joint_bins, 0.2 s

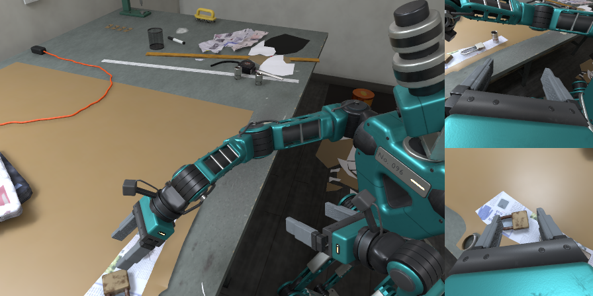R joints 87 8 -66 48 -140 68 42, 747 -97 114, 75 -3 -66, -5 -100 0, 67. L joints 50 26 -14 123 -88 85 -16, 386 46 199, 15 -91 -39, -99 -11 -12, 94. Torso joints 18. Camera 731 385 720, -32 -72 -61, -92 40 1

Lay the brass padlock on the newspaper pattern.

131 146 131 168 131 153 138 181 128 128 128 128 128 128 128 255 128
